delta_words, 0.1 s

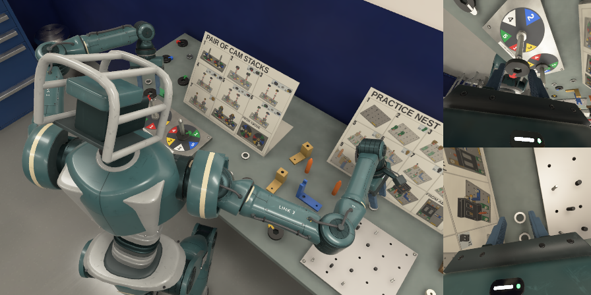R 498 985 515, 33 90 -29, -67 1 -75, 47. L -266 883 904, -1 90 -44, 100 1 0, 49. Base. Camera 1038, 0 81 59, 100 0 0

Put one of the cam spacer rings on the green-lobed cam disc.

L down 20 near 2 tipaway 0 close 9 B500500500
